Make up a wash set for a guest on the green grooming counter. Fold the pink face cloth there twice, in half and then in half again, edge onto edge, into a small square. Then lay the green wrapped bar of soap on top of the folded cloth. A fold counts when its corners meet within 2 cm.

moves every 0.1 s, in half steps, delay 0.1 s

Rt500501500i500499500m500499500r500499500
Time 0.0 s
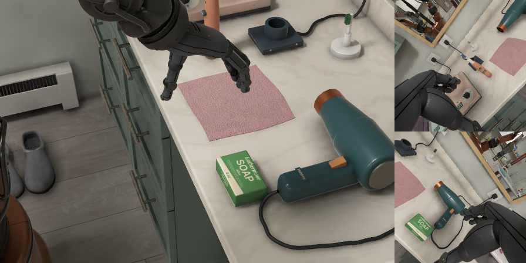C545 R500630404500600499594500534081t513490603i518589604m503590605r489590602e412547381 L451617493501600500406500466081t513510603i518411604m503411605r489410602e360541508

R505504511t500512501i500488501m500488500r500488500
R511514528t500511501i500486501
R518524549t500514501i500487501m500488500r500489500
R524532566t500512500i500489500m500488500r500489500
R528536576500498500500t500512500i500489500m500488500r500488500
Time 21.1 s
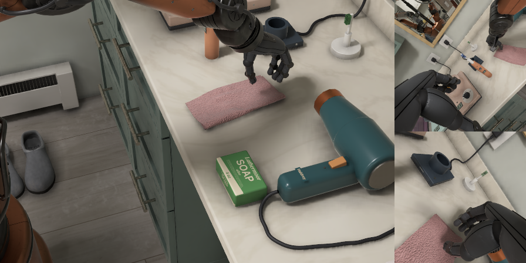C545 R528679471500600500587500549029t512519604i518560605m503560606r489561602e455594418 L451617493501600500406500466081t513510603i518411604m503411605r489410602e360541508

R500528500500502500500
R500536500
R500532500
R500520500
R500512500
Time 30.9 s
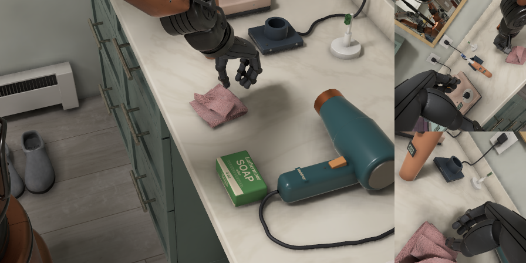C545 R515678466497600499584503554015t513526605i517553605m503553605r489552602e451583413 L451617493501600500406500466081t513510603i518411604m503411605r489410602e360541508

R496530499t500505500i500495500m500495500r500494500
R493524496500498502500t500505500i500495500m500495500r500494500
R491518496t500505500i500494500m500495500
R493512496500500500500t500505500i500494500m500495500r500494499
Rt500505500i500494499m500494500
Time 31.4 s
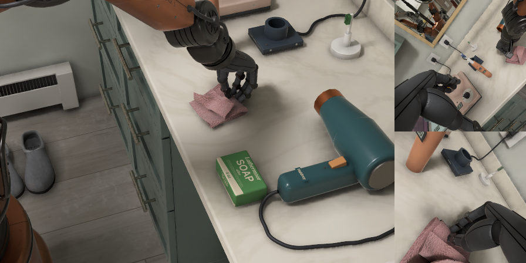C545 R514685465494600497583506555000t513532605i517545606m503545605r489543603e453588414 L451617493501600500406500466081t513510603i518411604m503411605r489410602e360541508

R500500500t500505500i500494498m500494500r500496500
Rt500507499
Rt501510497i499494498m501498499
Rt502517493i499489496m501496497
Rt503523490i498485494m501494496
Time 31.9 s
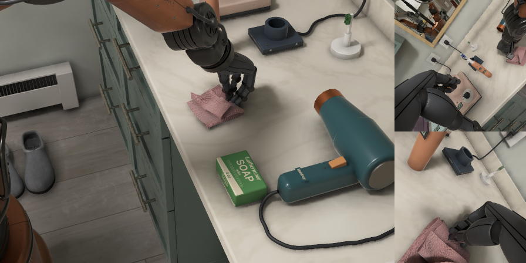C545 R513686465495600497584506555000t512535606i518542605m503539606r489538603e453587415 L451617493501600500406500466081t513510603i518411604m503411605r489410602e360541508

hold
R500502500
R498504500
R498504500
R500504498
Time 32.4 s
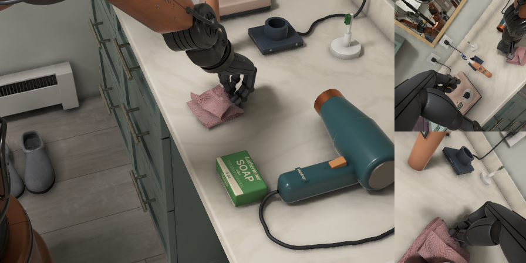C545 R513686465495600497584506555000t511540604i518540605m504539605r489538602e453587415 L451617493501600500406500466081t513510603i518411604m503411605r489410602e360541508

hold
hold
R500490500
R498482499498500500500
R493486496
R488496495
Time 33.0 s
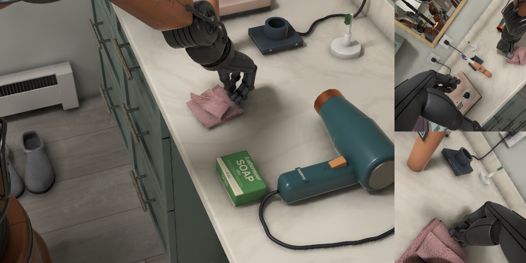C545 R513685465495600497584506554000t511540604i518540605m504539605r489538602e452586414 L451617493500600500406500466081t513510603i518411604m503411605r489410602e360541508

R493506496
R498512499
R500514500
R500510500
hold
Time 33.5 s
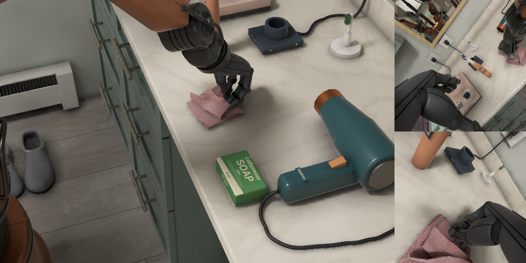C545 R512686464495600497584506555000t511540604i518540605m504539605r489538602e452586417 L451617493501600500406500466081t513510603i518411604m503411605r489410602e360541508

hold
hold
R493506497t503513495i499492497m500499499r500504501
R488506495498502500500t501491502i501512503m499517503r498519503
R488506493t501470503i502533503m499536503r498536502
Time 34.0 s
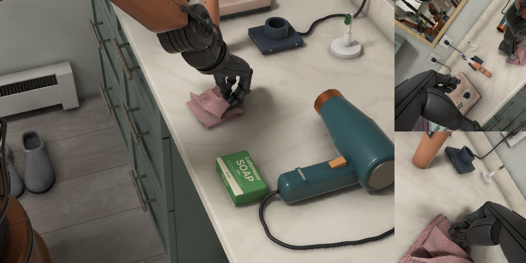C545 R511686464495600497584506554000t512540604i519540605m503540605r489540603e452585417 L451617493501600500406500466081t513510603i518411604m503411605r489410602e360541508

R490506492500500500500t500457501i499539501m499538502r498537499
R492508494t501461498i498539497m501532499r501528497
R495512495t501478497i496530493m501523497r503514497
R495512495t500492498i497524491m502519495r502507498
R492510494i497514493m501515497r501503500
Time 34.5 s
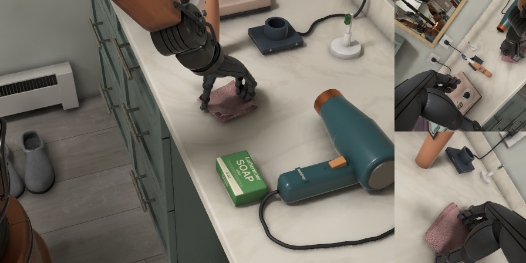C545 R510686463496600497584505554071t513498605i517582604m503579604r489580602e449582422 L451617493501600500406500466081t513510603i518411604m503411605r489410602e360541508

R490508494i499507496m501511498r500501500
R491506496i500499500m500505500
R491504496i501493504m500501501
R491504496i502490506m500498502r500498500
R490504494i502491504m500496502
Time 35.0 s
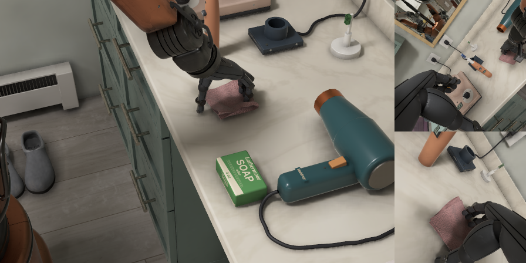C545 R508686462496600497584505554081t512497604i516589602m504592602r489583602e447581425 L451617493501600500406500466081t513510603i518411604m503411605r489410602e360541508

R488504495m500493502
R488506495i501494501m500492502
R490506494i501495501m499491502
R488506493m499491502r500501500
R488506493i500497501m499492502
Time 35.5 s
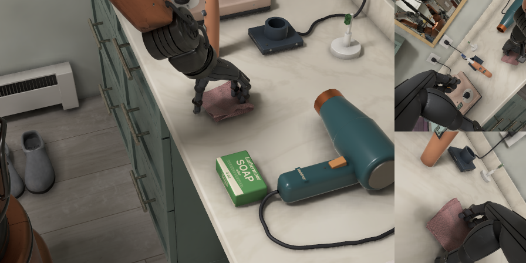C545 R507686461496600497584505554074t512497604i518581605m504586604r490581602e446579428 L451617493501600500406500466081t513510603i518411604m503411605r489410602e360541508

R488506493m499493502
R490508494i500499501m500493501
R490508494
R490504492i500501500
R492486485499502502500m500495501
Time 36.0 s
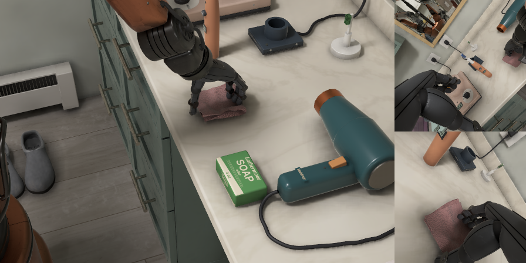C545 R505686460496600497584505554070t512497604i518579606m503581605r490582602e444578430 L451617493501600500406500466081t513510603i518411604m503411605r489410602e360541508

R501464477498504500500i500501500
R508444463500506500500i500501499m500501500
R512436448501508498500i500501499m500504499
R519446434501510498500
R519466426501510498500i500501500
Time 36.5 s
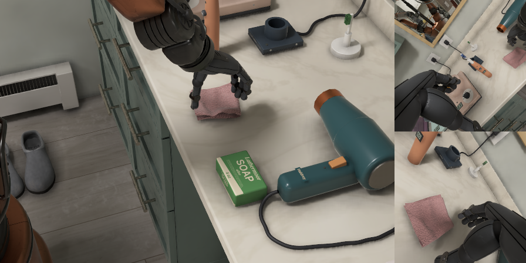C545 R507674450497600498587504549070t512497604i518580605m503579606r490582602e443570417 L451617493501600500406500466081t513510603i518411604m503411605r489410602e360541508

R523484416501510498500
R523498414501508498500m500501500
R524504412501508498500
R525506414501510498500
R523504423501510498500
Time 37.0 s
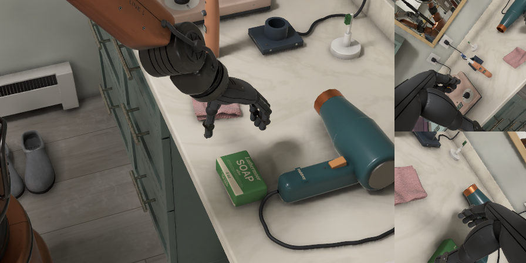C545 R514671424499600499591501540072t512497604i518581605m503581605r490582602e443570394 L451617493501600500406500466081t513510603i518411604m503411605r489410602e360541508

R517504441501506498500
R510502465
R504500489500502500500
hold
hold
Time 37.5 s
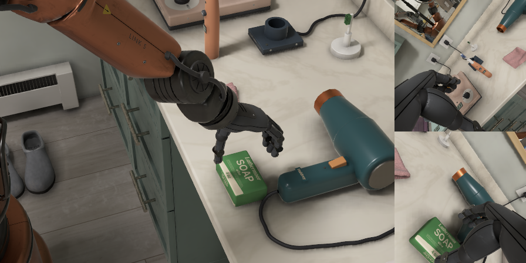C545 R516672416500600500593500537072t512497604i518581605m503581605r490582602e443572386 L451617493501600500406500466081t513510603i518411604m503411605r489410602e360541508

R498512500
R498524500500502500500e511498555
R497536503e516504574
R497540503500502500500e516514568
R498536499
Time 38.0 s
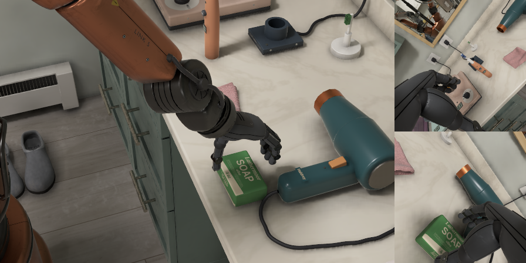C545 R516678416500600500593500536072t512497604i518581605m503581605r490582602e445573396 L451617493501600500406500466081t513510603i518411604m503411605r489410602e360541508

R497528497
R498520499
R498514500
R500506500
hold
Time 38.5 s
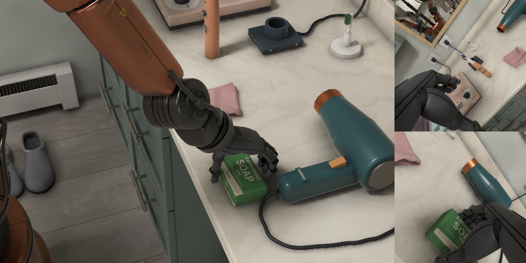C545 R515684416500600500593500536072t512497604i518581605m503581605r490582602e448577403 L451617493501600500406500466081t513510603i518411604m503411605r489410602e360541508

hold
Rt500506500i500495500m500495500r500495500
hold
Ri500495500m500495500r500495500
Rt500505500i500495500m500495500r500495500
Rt500505500i500495500m500495500r500495500
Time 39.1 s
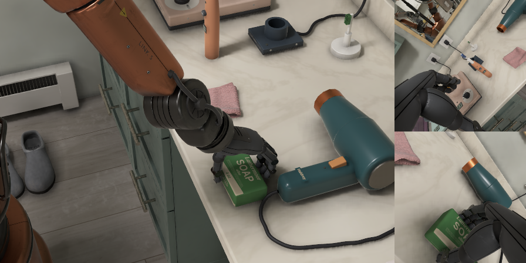C545 R515684416500600500593500536062t512502604i518576605m503577605r490577602e448577403 L451617493501600500406500466081t513510603i518411604m503411605r489410602e360541508

Rt500505500i500495500m500495500r500495500
Rt500505500i500495500m500495500r500495500
Rt500499500i500499500m500495500r500495500
Rt500505500i500498500m500499500r500495500
Rt501514500i500494500m500498500r500499500
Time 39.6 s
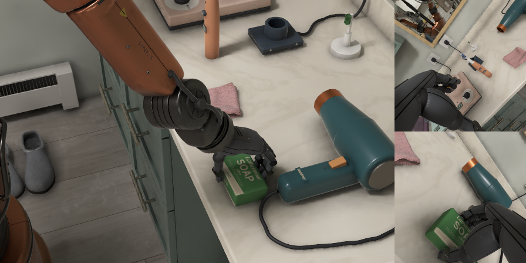C545 R515684416500600500593500536054t513504604i518571605m503570605r490570602e448577403 L451617493501600500406500466081t513510603i518411604m503411605r489410602e360541508

Rt501523498i500490499m500497499r500498500
Rt501523497i500489499m500496499
Ri500488499m500494499
Rt500521497e501500496
Re501500485
